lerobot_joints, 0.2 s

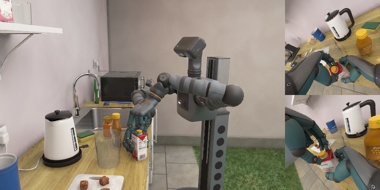R joints 80 -2 -93 88 -160 45 -39, 452 276 51, 1 87 -49, 100 -1 0, 45, tips 16 14 125, 21 73 125, 5 76 125, -12 75 121, -28 71 109. L joints 140 69 -121 115 82 -75 54, 447 277 122, 0 -1 -100, -99 -17 0, 31, tips 15 -23 124, 24 -70 125, 6 -70 125, -9 -41 64, -21 -39 59. Torso joints 538. Camera 700 1120 474, -29 -93 -23, -95 30 0
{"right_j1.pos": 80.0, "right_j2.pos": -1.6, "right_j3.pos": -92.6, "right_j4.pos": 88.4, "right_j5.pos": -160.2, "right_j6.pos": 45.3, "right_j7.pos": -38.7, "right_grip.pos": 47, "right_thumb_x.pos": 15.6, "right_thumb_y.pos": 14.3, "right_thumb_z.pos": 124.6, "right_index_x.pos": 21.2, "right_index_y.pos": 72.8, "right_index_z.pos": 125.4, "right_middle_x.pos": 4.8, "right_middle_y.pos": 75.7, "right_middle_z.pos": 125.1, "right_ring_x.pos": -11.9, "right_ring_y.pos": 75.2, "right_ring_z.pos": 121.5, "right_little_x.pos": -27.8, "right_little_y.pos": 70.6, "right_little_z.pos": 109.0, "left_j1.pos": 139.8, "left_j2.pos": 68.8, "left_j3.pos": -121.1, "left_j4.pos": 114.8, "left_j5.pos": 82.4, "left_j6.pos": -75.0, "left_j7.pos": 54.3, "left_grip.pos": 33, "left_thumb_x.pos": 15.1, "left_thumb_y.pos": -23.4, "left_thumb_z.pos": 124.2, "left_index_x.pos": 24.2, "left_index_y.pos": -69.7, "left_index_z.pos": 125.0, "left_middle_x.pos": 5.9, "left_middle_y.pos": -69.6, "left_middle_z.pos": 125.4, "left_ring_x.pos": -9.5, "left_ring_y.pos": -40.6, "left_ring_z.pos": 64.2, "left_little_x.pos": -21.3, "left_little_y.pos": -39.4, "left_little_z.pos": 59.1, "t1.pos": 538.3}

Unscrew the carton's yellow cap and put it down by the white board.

{"right_j1.pos": 79.8, "right_j2.pos": -1.6, "right_j3.pos": -92.7, "right_j4.pos": 88.4, "right_j5.pos": -160.3, "right_j6.pos": 45.2, "right_j7.pos": -38.7, "right_grip.pos": 31, "right_thumb_x.pos": 13.0, "right_thumb_y.pos": 36.3, "right_thumb_z.pos": 120.6, "right_index_x.pos": 20.6, "right_index_y.pos": 62.0, "right_index_z.pos": 123.4, "right_middle_x.pos": 4.1, "right_middle_y.pos": 68.9, "right_middle_z.pos": 123.9, "right_ring_x.pos": -12.5, "right_ring_y.pos": 72.5, "right_ring_z.pos": 120.9, "right_little_x.pos": -27.8, "right_little_y.pos": 70.5, "right_little_z.pos": 109.0, "left_j1.pos": 136.4, "left_j2.pos": 73.5, "left_j3.pos": -117.5, "left_j4.pos": 109.2, "left_j5.pos": 93.9, "left_j6.pos": -67.8, "left_j7.pos": 22.0, "left_grip.pos": 33, "left_thumb_x.pos": 14.8, "left_thumb_y.pos": -24.1, "left_thumb_z.pos": 123.9, "left_index_x.pos": 24.2, "left_index_y.pos": -70.6, "left_index_z.pos": 125.7, "left_middle_x.pos": 6.0, "left_middle_y.pos": -70.1, "left_middle_z.pos": 125.2, "left_ring_x.pos": -9.5, "left_ring_y.pos": -40.6, "left_ring_z.pos": 65.0, "left_little_x.pos": -21.2, "left_little_y.pos": -39.5, "left_little_z.pos": 59.2, "t1.pos": 538.2}
